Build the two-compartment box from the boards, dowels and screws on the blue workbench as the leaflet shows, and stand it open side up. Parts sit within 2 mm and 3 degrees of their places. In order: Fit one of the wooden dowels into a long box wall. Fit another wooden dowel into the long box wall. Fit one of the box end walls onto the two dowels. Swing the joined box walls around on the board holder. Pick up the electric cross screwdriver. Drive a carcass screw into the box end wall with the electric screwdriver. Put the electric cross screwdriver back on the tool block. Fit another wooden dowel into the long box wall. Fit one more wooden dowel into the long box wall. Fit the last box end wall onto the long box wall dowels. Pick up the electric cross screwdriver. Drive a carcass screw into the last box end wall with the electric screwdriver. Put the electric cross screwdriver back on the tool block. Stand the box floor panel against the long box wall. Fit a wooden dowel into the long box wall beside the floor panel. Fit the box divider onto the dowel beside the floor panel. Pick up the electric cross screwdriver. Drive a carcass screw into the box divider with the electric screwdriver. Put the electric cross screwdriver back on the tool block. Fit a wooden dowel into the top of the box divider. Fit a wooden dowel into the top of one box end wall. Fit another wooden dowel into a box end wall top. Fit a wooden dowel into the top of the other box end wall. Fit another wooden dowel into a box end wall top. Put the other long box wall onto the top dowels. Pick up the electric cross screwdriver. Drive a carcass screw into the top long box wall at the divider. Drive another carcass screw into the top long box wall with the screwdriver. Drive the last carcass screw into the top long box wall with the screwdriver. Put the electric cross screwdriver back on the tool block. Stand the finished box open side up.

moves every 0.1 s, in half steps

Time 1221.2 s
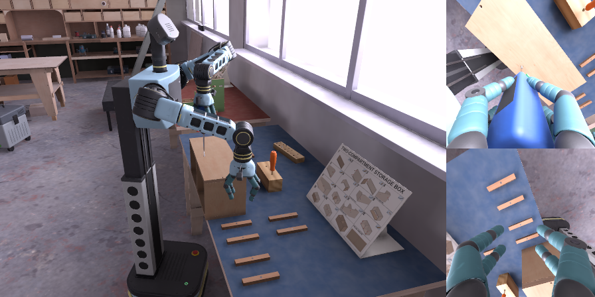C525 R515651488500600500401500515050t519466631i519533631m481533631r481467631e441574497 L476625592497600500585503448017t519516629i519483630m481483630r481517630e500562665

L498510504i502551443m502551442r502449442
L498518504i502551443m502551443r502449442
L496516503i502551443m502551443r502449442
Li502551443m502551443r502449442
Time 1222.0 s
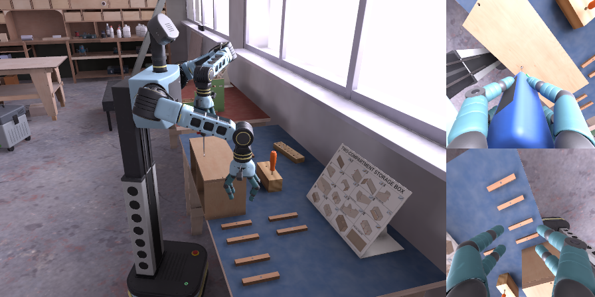C525 R515651488500600500401500515050t519466631i519533631m481533631r481467631e441574497 L476628592497600501585503448017t519516629i519483630m481483630r481517630e501563665

L498502504i502551443m502551442r502450442
L498508504i502551443m502551442r502450442
L496512503i502551443m502551443r502450442
L496516503i502551443m502551443r502450442
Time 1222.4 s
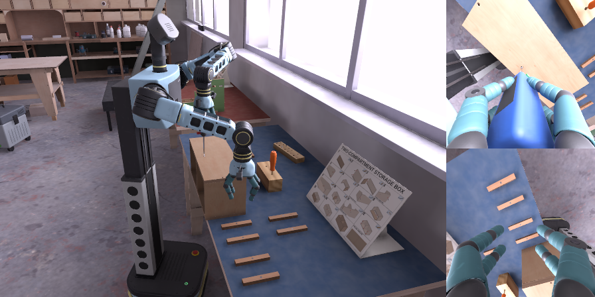C525 R515651488500600500401500515050t519466631i519533631m481533631r481467631e441574497 L476628592497600500585503448017t519516629i519483630m481483630r481517630e501563665

L496518503i502551443m502551443r502450442
L498520504i502551443m502551443r502450442
Lt499460469i500551446m500551446r500449447
hold
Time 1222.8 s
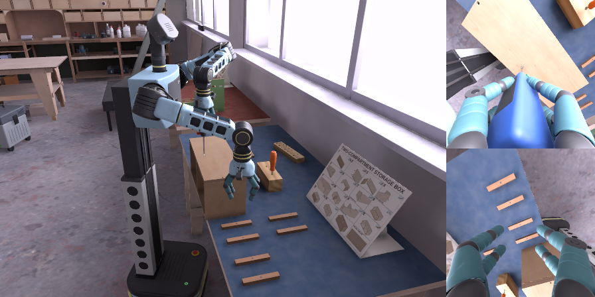C525 R514651488500600500401500515050t519466631i519533631m481533631r481467631e442574497 L476628592497600500585502448017t519516629i519483630m481483630r481517629e501563665

hold
hold
L500518504
L500520504
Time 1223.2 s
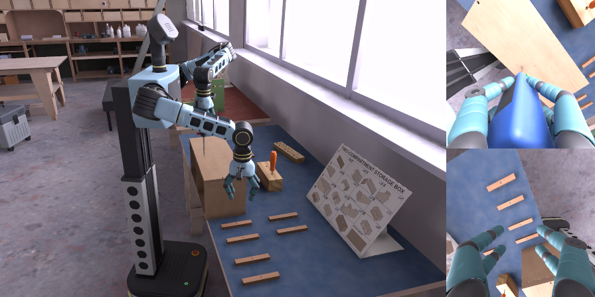C525 R514651488500600500401500515050t519466631i519533631m481533631r481467631e442574497 L476629592497600500585503448017t519516629i519483630m481483630r481517629e501563665

hold
L498518504502502501500
L498518504
L498518504
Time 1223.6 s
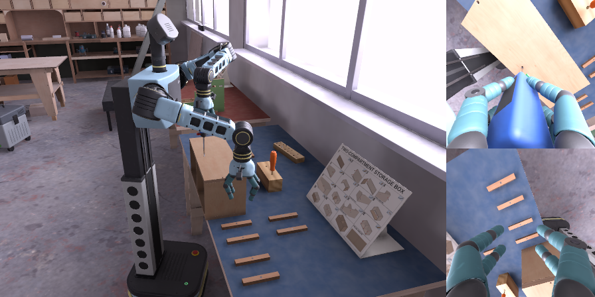C525 R514651488500600500401500515050t519466631i519533631m481533631r481467631e442574497 L476629592496600500585503448017t520516629i519483630m481483630r481517629e501564665

L498518504
L498520504
hold
hold
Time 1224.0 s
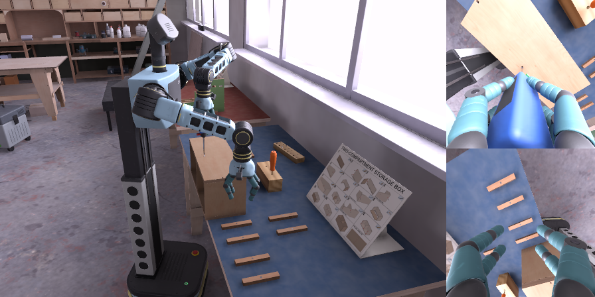C525 R514651488500600500401500515050t519466631i519533631m481533631r481467631e441574497 L476629592496600500585503448017t520516629i519483630m481483630r481517629e501564665

hold
L498518504
L498520504
hold
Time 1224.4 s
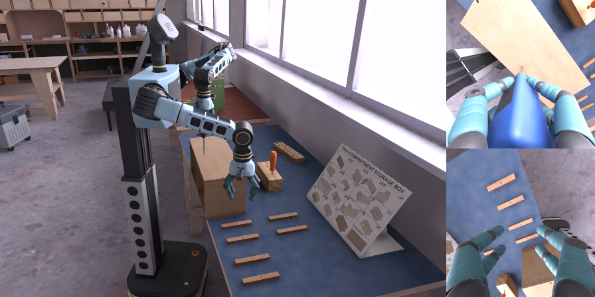C525 R515651488500600500401500515050t519466631i519533631m481533631r481467631e442574497 L476630592496600500585503448017t520516629i519483630m481483630r481517629e501564665

hold
hold
L498520504
hold
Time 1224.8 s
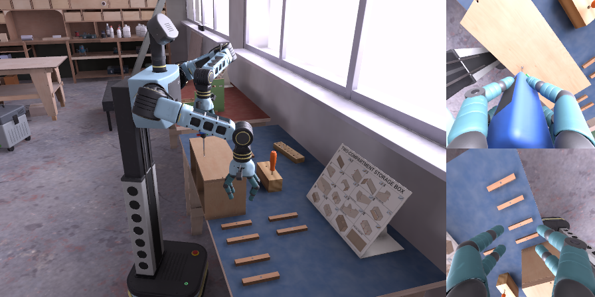C525 R514651488500600500401500515050t519466631i519533631m481533631r481467631e441574497 L476630592496600500585503448017t520516629i519483630m481483630r481517629e501564664

hold
hold
L500520504
hold
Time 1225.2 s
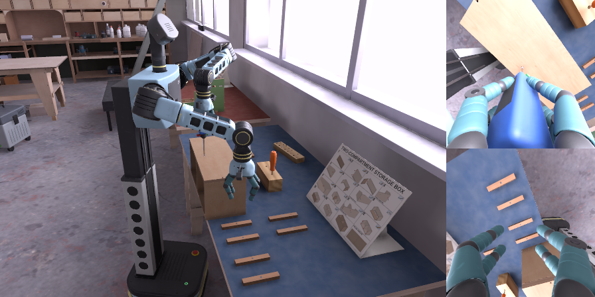C525 R514651488500600500401500515050t519466631i519533631m481533631r481467631e441574497 L476630592496600500586503448017t520516629i519483630m481483630r481517629e501564664

hold
L498520504
hold
hold
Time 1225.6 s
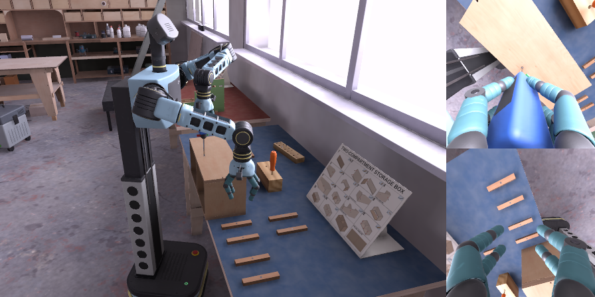C525 R514651488500600500401500515050t519466631i519533631m481533631r481467631e441574497 L476631592496600500586503448017t520516629i519483630m481483630r481517629e501564664

hold
L498520504
hold
hold
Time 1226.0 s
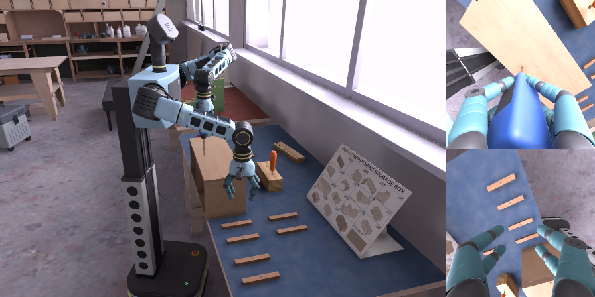C525 R514651488500600500401500515050t519466631i519533631m481533631r481467631e441574497 L476631592496600500586503448017t520515628i519483630m481483630r481517629e501564664

L497520505
hold
L500520504
hold
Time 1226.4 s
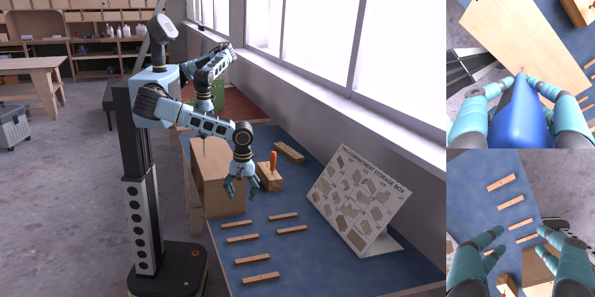C525 R514651488500600500401500515050t519466631i519533631m481533631r481467631e441574497 L476631592496600500586503449017t520515628i519483630m481483630r481517629e501564664

hold
L498520504
hold
hold
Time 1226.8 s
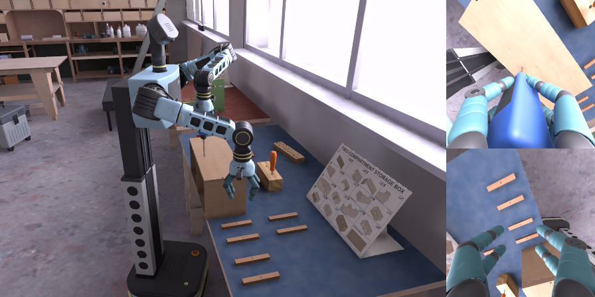C525 R514651488500600500401500515050t519466631i519533631m481533631r481467631e442574497 L476632592496600500586503449017t520515628i519483630m481483630r481517629e501564664

hold
L500520504
hold
hold
